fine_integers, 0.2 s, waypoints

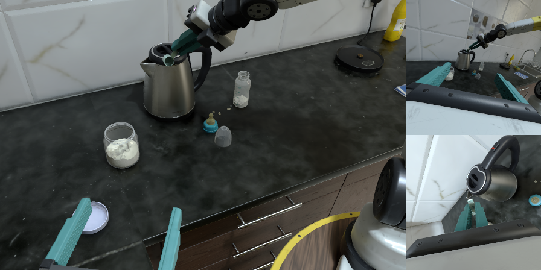R 635 -386 267, 72 -17 -68, -69 -35 -64, 12. L 485 124 313, 24 -96 -12, -97 -24 2, 110. Camera 309 355 712, 24 -70 -67, -93 -35 3
63499,-38607,26687,-20964,15633,-10525,1170,48532,12351,31327,14886,-11447,13092,11000

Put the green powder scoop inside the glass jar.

65021,-36029,25005,-21172,17428,-9371,0,48533,12363,31323,14869,-11458,13091,11000
